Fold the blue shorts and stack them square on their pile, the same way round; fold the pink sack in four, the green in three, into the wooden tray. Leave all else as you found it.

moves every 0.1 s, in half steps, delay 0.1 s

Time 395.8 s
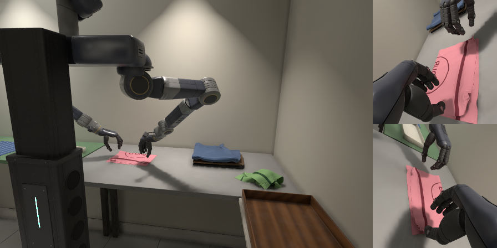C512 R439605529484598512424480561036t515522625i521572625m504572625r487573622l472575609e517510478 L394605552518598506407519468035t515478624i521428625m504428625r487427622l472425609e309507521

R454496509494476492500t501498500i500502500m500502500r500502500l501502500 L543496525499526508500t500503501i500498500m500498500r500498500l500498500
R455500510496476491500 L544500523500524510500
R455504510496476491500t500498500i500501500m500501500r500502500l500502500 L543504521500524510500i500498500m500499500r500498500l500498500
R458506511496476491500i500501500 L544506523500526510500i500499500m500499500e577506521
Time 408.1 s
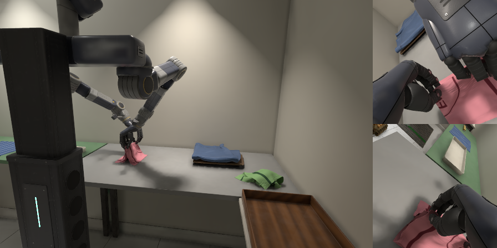C512 R415597536500600500401500517000t516547621i521560625m504558624r488554622l472557609e484487505 L419597565499600500402499517000t518453621i522439625m505442624r487445622l473443610e342506532

R500464497 L499462498
R500464497 L498462497
R500466497e505480489 L498466497
R502470496e507488490 L496472498
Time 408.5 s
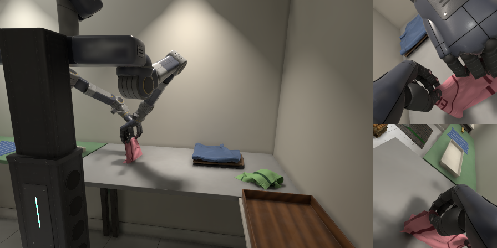C512 R415589536500600500401500517000t516547621i521560625m504558624r488554622l472557609e484481503 L418589565500600500402500517000t518453621i522439625m505442624r487445622l473443610e340500531

R503478498e507492492 L497478500
R500482497e506496495 L499482498
R499490498e506502498 L500488497
R499496498
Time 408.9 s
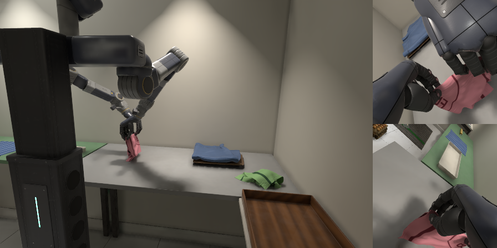C512 R416584536500600500401500517000t516547621i521560625m504558624r488554622l472557609e486479501 L418585565499600500402499517000t518453621i522439625m505442624r487445622l473443610e339497531

hold
hold
hold
hold
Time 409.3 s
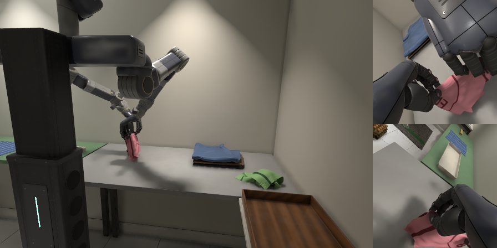C512 R416584536500600500401500517000t516547621i521560625m504558624r488554622l472557609e486479501 L418585565499600500402500517000t518453621i522439625m505442624r487445622l473443610e339497531

hold
hold
hold
hold
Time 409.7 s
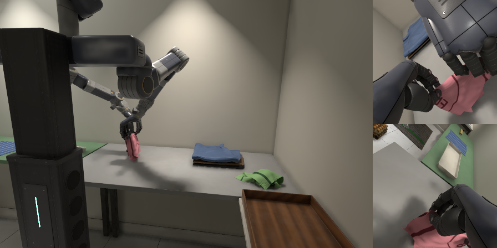C512 R416584536500600500401500517000t516547621i521560625m504558624r488554622l472557609e486479501 L418585565499600500402500517000t518453621i522439625m505442624r487445622l473443610e339497531

L499498498t501479489i498518493m500507497
Lt500482491i498516494m500506497
Lt500484493i498515495m500506498
Lt499495498i498510497m500503499r500498500l500498500
Lt497511502i499501499m500497500r500493500l500494500
L499496498t497516503i500498500m500495501r500492500
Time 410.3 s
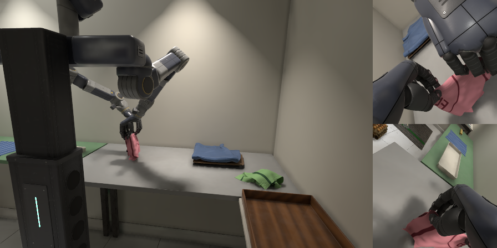C512 R416584536500600500401500517000t516547621i521560625m504558624r488554622l472557609e486479501 L418585565499600500402500517000t517456622i521440625m504442625r487442622l473441610e339497531

Lt498516503i500496501m500495501l500494500
Lt499508501
Lt500502500i500499500
hold
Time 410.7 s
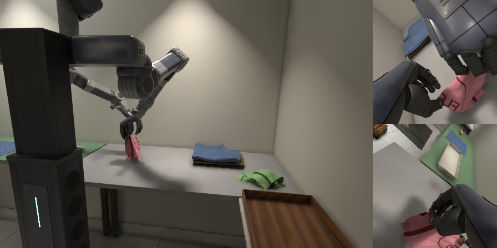C512 R416584536500600500401500517000t516547621i521560625m504558624r488554622l472557609e486479501 L418584566499600500402500517018t515470624i521437626m504437626r487437622l473435610e339497531

Lt500502500i500497500m500497500r500497500l500497500
hold
Li500498500
hold
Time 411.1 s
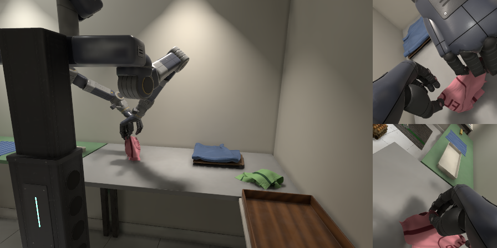C512 R416584536500600500401500517000t516547621i521560625m504558624r488554622l472557609e486479501 L418584566499600500402500517022t515471624i521434626m504434626r487434622l473432610e339497531

Lt500502500i500499500m500499500r500498500l500498500
L500498497
hold
Li500499500
R500498497 L496494498502498499500t500501500m500499500l500499500
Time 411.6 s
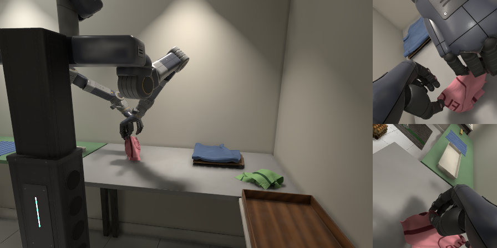C512 R416584536500600500401500517000t516547621i521560625m504558624r488554622l472557609e486479501 L418584565499600500402500517025t515473624i521433626m504433626r487432622l473430610e339497531

L492486499500496497500
R501496494500502500500 L485478503500492493500t500502500i500498500m500498500r500499500l500498500
R500496493500504503500 L479470505499486491500
R501494492501504504500 L472464506499484488500t500503500i500497500m500497500r500497500l500497500
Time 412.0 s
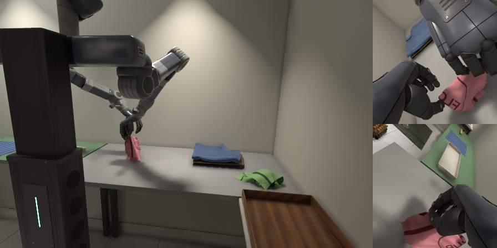C512 R416584535500600500402500518000t516547621i521560625m504558624r488554622l472557609e487479500 L416581566503600500401503513028t515474624i521432626m504432626r487431622l473429610e334495530

R503490490502506506500 L465462506499482486500
R502484489502508506500 L456466507498480484500t500503500i500498500m500498500r500497500
R502478489501508509500 L452476505498480484500
R500482490501506509500e534516482 L461488504501486487500
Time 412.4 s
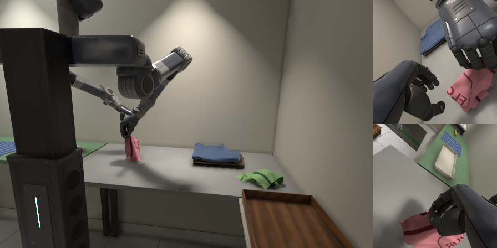C512 R416581533495600501403495522000t516547621i521560625m504558624r488554622l472557609e491478497 L408573568514599500401514498033t514477624i521429626m504429626r487428622l473427610e320493525

R501492494e532526489 L483496500
Re524528495 L499498498
Re519526496
Re521532495
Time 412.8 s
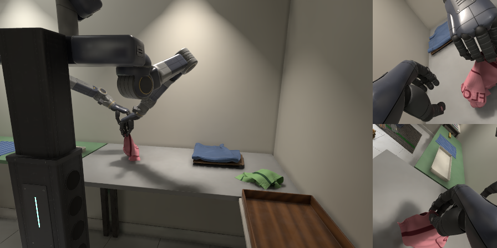C512 R416580533492600502403492524000t516547621i521560625m504558624r488554622l472557609e497483495 L405573569518598501402518494034t514478624i521429626m504429626r487428622l473427610e317493524

Re522534493
R499498496e522536493 L498498497i500499500m500499500l500499500
R500484493502504506500e533532481 L480496500501494494500
R503462488505510514500e538512464 L455496503502488489500t501501500r500499500l500498500
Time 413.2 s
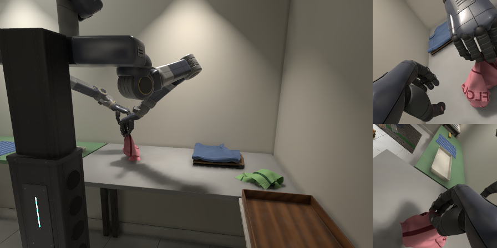C512 R416579533492600502403492525000t516547621i521560625m504558624r488554622l472557609e503490492 L404572569518598501402518494035t514478624i521428626m504428626r487428622l473426610e315494523

R503446483506512518500e540502456 L440494502502486486500
R501438482506512518500e539498452 L434492501501486484500
R501456487505510514500e528506464 L453494500502490489500
R501482494l501499500e517518483
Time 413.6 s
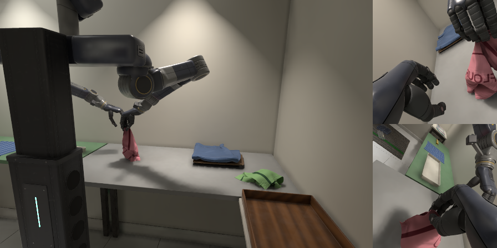C512 R417568530480598507408478532000t516547621i521560625m504558624r488554622l472557609e511489483 L392571570528596505406528484036t515479624i521428626m504428626r487427622l472425610e302498515

Re511524495 L500500500
R503486498501502504500 L490500500500498497500i500499500m500499500
R502460489504508512500 L467498499501492492500
R499456486505508511500e521504467 L462496496501490492500
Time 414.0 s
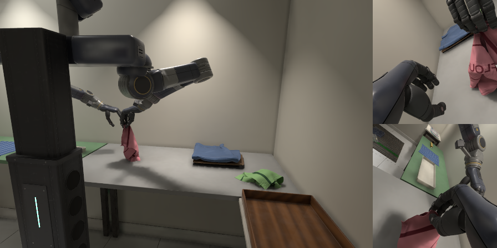C512 R417565530476597509410474535000t516547621i521560625m504558624r488554622l473556609e514491479 L389571570530595506407531482037t515479624i521427626m504427626r487427622l472425610e298500513

R497474490e514518482 L478496494
R499494496501500502500e508528494
R502492499501502504500e507518492 L496500501499498498500t500501500r500499500
R502470496501506509500 L482498499501494494500
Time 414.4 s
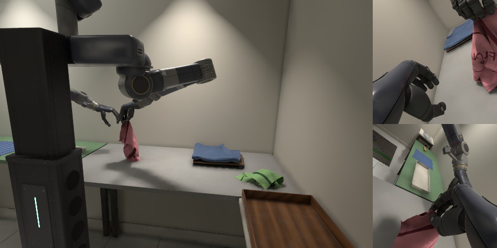C512 R416559528472595512412469537000t516547621i521560625m504558624r488554622l473556609e517495475 L385571570533594508409534478037t515479624i521427626m504427626r487426622l472425610e296501510

R499452486505508511500 L465496493503490490500m500499499l500499500
R497444482505508511500e515496467 L459494488503490490500t500501500
R497444485505508511500e514502468 L461494484501490492500t500501500i500499500m500499500r500499500
R499446488505508511500e513508471 L465496486502490493500
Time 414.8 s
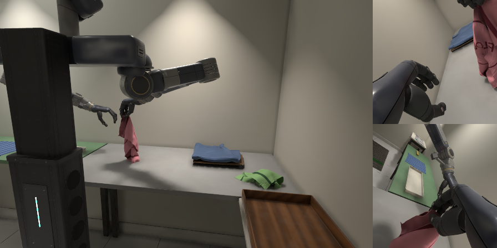C512 R416549526466592516417462541000t516547621i521560625m504558624r488554622l473556609e520492468 L378570568538592512412540473038t515480624i521427626m504426625r487426622l472424610e288505502

R500446490505508511500e512508472 L469498485502490493500t500501500m500499500l500499500
R499444491505508511500e511512475 L473498483502492493500i500499500
R497448490504506509500e509514479 L475500479502492493500t500501500
R497454490505504506500e505510484 L480498480502494496500
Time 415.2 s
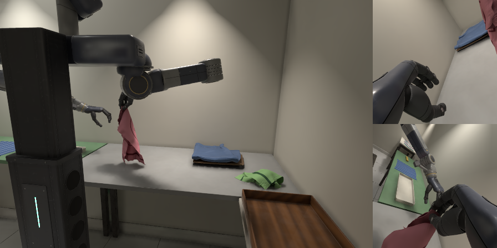C512 R415537525460589522423454544000t516547621i521560625m504557624r488554622l473556609e522494462 L372570565542589516417545468040t515481624i521425626m504425625r487425622l472423610e283508494

R497462490504504505500e503512490 L485498483500496497500
R498472494e504510495 L491498487502496499500
R500482497501502502500e502508499 L495500489
Re500504500 L498500494500500500500
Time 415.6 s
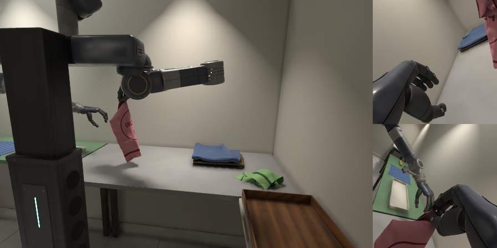C512 R415530524458587525425451545000t516547621i521560625m504557624r488554622l473556609e523495460 L369570562543588519419547465041t515481624i521425626m504425625r487425622l472423610e280509489

hold
hold
hold
hold
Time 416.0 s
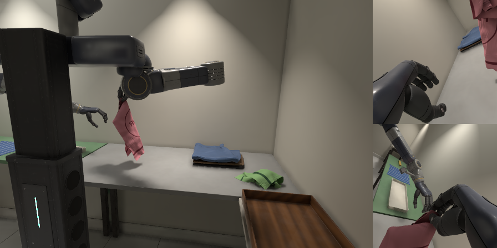C512 R415529524458587525426451545000t516548621i521560625m504557624r488554622l473556609e523495460 L369570562543588519419547466041t515481624i521425626m504425625r487425622l472423610e280509489

hold
hold
hold
hold
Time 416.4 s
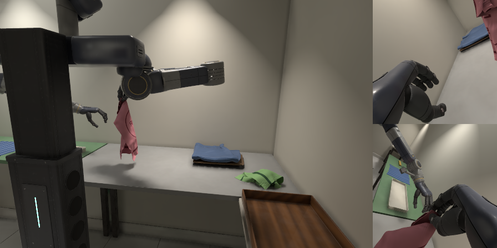C512 R415529524457587525426451545000t516548621i521560625m504557624r488554622l473556609e523495460 L369570562543588519419547466041t515481624i521425626m504425625r487425622l472423610e280509489

hold
hold
hold
hold
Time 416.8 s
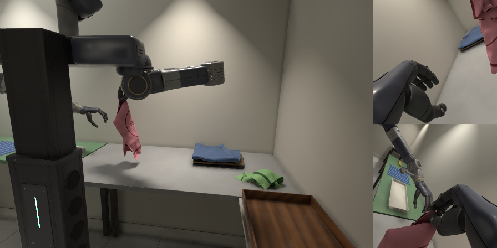C512 R415529524457587525426451545000t516548621i521560625m504557624r488554622l473556609e523495460 L369570562543588519419547466041t515481624i521425626m504425625r487425622l472423610e280509489

hold
hold
hold
hold
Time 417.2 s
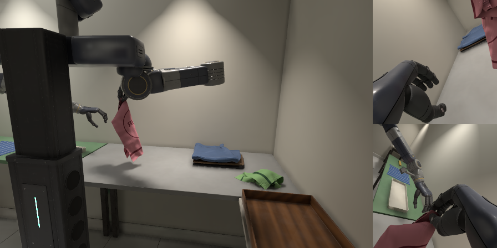C512 R415529524457587525426451545000t516548621i521560625m504557624r488554622l473556609e523495460 L369570562543588519419547466041t515481624i521425626m504425625r487425622l472423610e280509489

hold
hold
hold
hold
